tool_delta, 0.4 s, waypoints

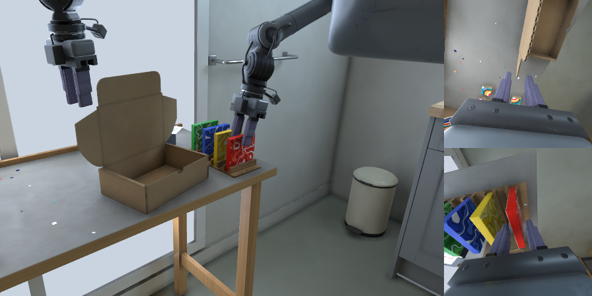R 63 315 900, -20 97 -16, 67 1 -74, 36. L -300 166 703, 3 100 5, 83 0 -56, 30. Base. Camera 410, 1 36 93, 100 -3 0

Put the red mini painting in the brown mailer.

R500500499500500500492 L500500500500500500500 B500500500
